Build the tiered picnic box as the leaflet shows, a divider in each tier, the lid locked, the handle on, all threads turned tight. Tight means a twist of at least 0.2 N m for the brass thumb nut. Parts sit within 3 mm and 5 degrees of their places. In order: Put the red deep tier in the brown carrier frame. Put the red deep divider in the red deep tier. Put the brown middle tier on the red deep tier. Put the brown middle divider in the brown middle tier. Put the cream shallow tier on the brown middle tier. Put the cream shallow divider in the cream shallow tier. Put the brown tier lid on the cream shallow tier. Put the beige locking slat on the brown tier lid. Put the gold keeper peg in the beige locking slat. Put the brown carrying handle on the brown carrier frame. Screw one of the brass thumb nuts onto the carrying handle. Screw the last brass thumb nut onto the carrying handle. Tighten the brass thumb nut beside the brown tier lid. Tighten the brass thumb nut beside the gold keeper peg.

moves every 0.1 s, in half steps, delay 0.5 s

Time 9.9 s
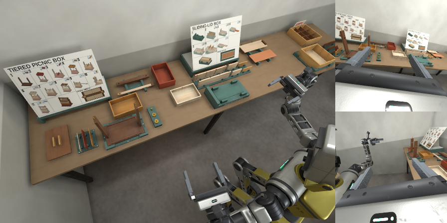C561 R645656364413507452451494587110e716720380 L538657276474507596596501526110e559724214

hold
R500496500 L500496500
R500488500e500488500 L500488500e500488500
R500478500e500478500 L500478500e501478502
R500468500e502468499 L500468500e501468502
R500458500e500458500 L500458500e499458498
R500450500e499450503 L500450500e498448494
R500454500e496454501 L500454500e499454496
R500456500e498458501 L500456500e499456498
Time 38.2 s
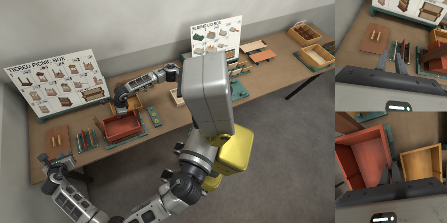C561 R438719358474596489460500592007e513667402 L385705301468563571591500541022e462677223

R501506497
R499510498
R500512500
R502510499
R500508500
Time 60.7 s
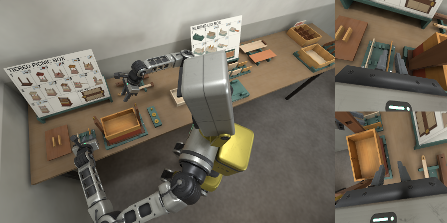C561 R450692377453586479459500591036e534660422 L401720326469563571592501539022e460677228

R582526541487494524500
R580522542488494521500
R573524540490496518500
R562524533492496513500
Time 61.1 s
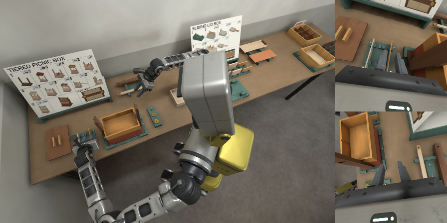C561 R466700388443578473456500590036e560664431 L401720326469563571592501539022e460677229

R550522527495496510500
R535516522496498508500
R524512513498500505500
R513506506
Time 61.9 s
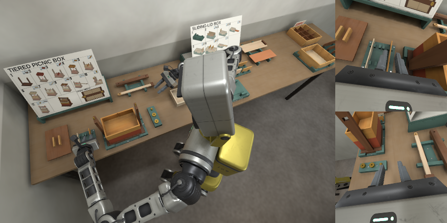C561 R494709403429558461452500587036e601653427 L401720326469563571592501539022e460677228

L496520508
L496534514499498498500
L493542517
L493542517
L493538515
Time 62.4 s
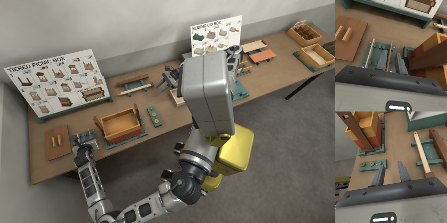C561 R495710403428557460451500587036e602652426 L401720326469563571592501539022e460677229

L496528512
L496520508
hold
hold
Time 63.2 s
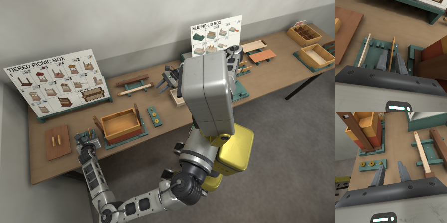C561 R495710403428557460451500587036e602652426 L399733332469563571592500540022e459683237

hold
hold
L500498500
L500488500
L500472500
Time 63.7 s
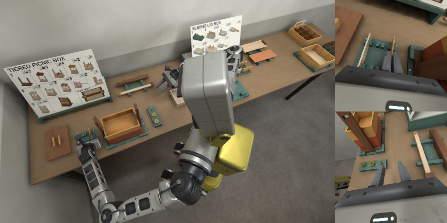C561 R495710403428557460451500587036e602652426 L399733332469563571592500540003e459683237

L500446500
L500422500
L502404499
L506394498
L508388497
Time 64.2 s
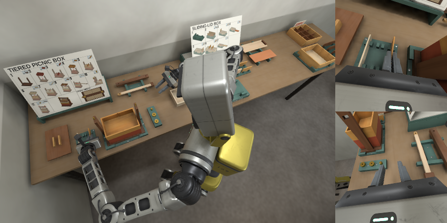C561 R495710403428557460451500587036e602652426 L399731332469563571592500540003e459683236

L512388498
L516390497e493452487
L522392497
L532394500
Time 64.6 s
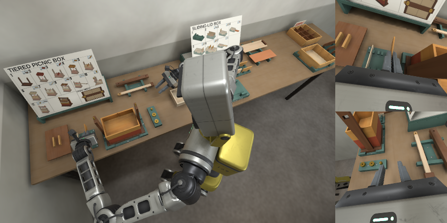C561 R495710403428557460451500587036e602652426 L399713332469563571591500540003e457677233

L542398504
L553406511
L566420519
L575448527
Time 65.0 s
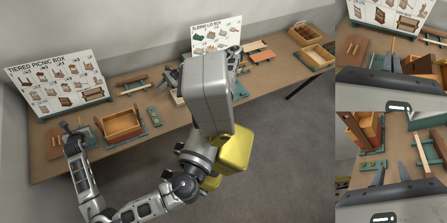C561 R495710403428557460451500587036e602652426 L402689331468563571591500540003e456667231

L576480531
L571522532
L564556531
L554580528
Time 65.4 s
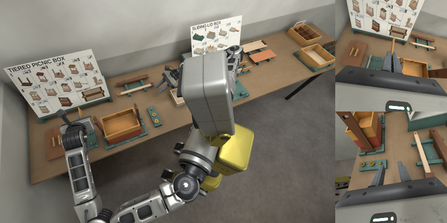C561 R495710403428557460451500587036e602652426 L412668332469563571591500541003e455658230

L549592525e502536506
L545594525e502536506
L540590522
L533576516
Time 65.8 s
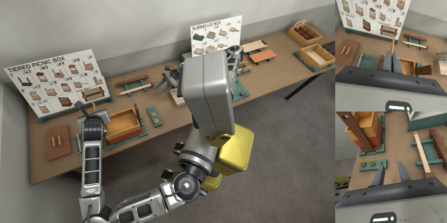C561 R495710403428557460451500587036e602652426 L428667338468563571591500541003e454656232

L525560512
L516540509
L510526505
L505512502
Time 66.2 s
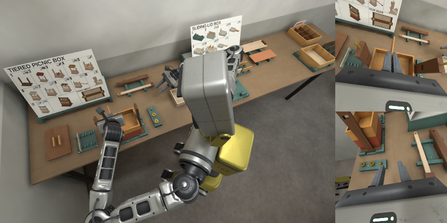C561 R495710403428557460451500587036e602652426 L439686344469563571591500540003e454663234

hold
hold
L499500498510500505500
L499502498518502509500
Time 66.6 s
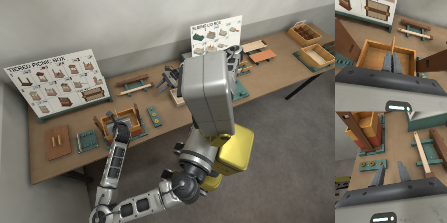C561 R495710403428557460451500587036e602652426 L443697346469563571591500540003e455671236

L499510498515502505500
L499514498
L501512497
L501508497497500499500
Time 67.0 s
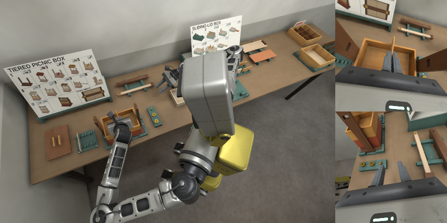C561 R495710403428557460451500587036e602652426 L444699347468562571592500540003e455672236

L501508497492500496500
L500510500488500496500
L499514503488500496500
L499518503490500497500
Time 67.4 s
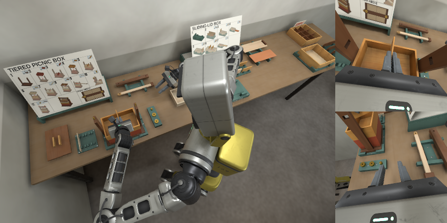C561 R495710403428557460451500587036e602652426 L444701346467555577592500539003e457676232

L499526503495500498500
L501532502
L501532502
L501524502
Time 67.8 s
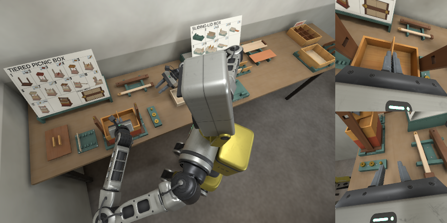C561 R495710403428557460451500587036e602652426 L444703346469561573592500539003e457675233

L500516500
L500510500e500498500
L500506500
hold
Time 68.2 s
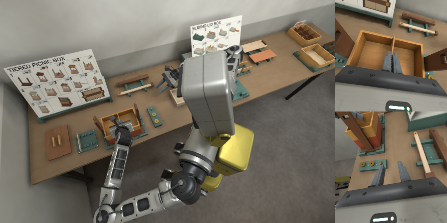C561 R495710403428557460451500587036e602652426 L444708346469563571592500539003e457677235

hold
L500502500500500500514
hold
hold
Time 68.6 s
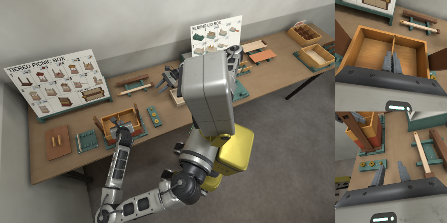C561 R495710403428557460451500587036e602652426 L444712347469563571592500539003e457678235

hold
R505502502 L501494497
R513506506501500496500 L504484492
R527510516505502490500 L506468487
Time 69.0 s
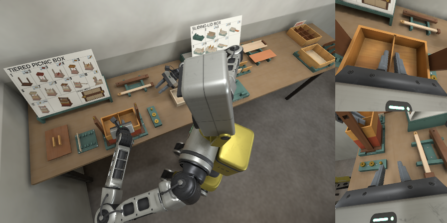C561 R495710403428557460451500587036e602652426 L444712346469563571592500539017e457678235

R543516527510504486500 L509452482
R561522536512504479500 L503444473500502500505
R575526544512506475500 L496446463500504500500
R583526549514506474500 L478458450503508501500
R587524550514506472500e531466474 L459474436503512501500
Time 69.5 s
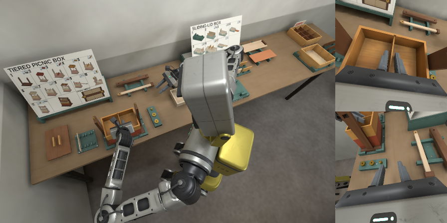C561 R496710403429558460451500587036e602651426 L444711346469563571592500539017e457677235

R582520548512506475500e529472475 L441492427504514501500e537460424
R575518544511506477500 L432506426504514501500
R564514539510504480500 L428522428505514502500
R551512531507502485500 L428536432505514502500
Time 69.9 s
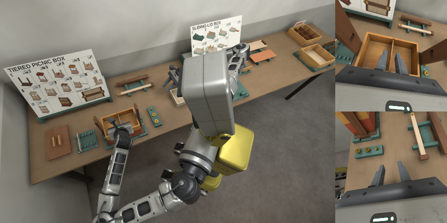C561 R509715411437571468455500589036e608645422 L445699340470563572592500538022e457671229

R535508522505502490500 L430540438503512501500
R522506515 L434538445503510501500
R512504509501500496500 L441534453503510501500
L453528461503508501500
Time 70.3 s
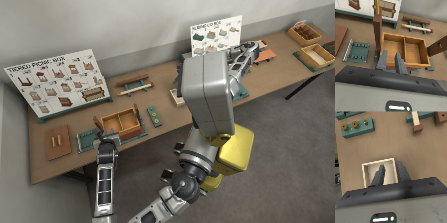C561 R527719421451584478459500591036e615638417 L433697325477561576596500529022e464663214

R500500500500500500500 L465522472503506501500
L479514482
L488508491
hold
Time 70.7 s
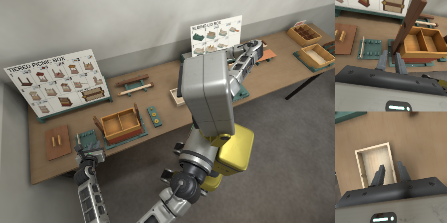C561 R535721426457589482460500592036e616635415 L420704313483559579598500522022e468665209

hold
hold
R500510500
R502522499
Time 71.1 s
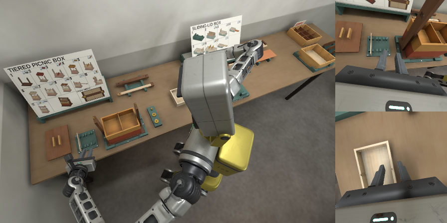C561 R536721427458589482460500592036e616634415 L410710305487557581599500516022e468668210

R502534499
R499542498500502500500
R500544500
R500540500
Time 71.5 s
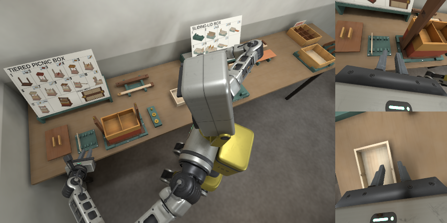C561 R536722427458589482460500592036e616634415 L409710304486557581599500516022e468668211

R500530500
R500520500
hold
hold
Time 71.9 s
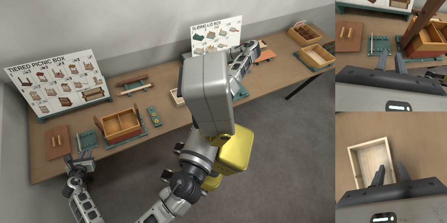C561 R536730426458589482461500592036e614637417 L409710304486557581599500517022e468668211

R500500500
hold
R500500500500500500464
hold
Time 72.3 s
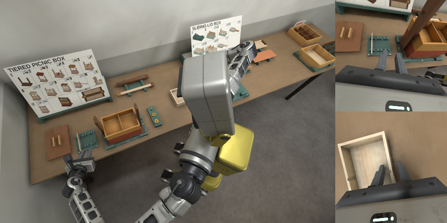C561 R536735427458589482461500592036e612640419 L409710305486557581599500517022e468668211

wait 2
R500498500
R500490500
R497474499
R490452495
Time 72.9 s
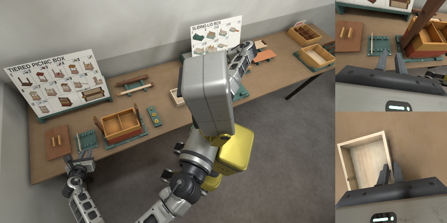C561 R536735427458589482461500592006e612640420 L409710304486557581599500517022e468668211

R480432490
R462422482
R446422474
R434426470
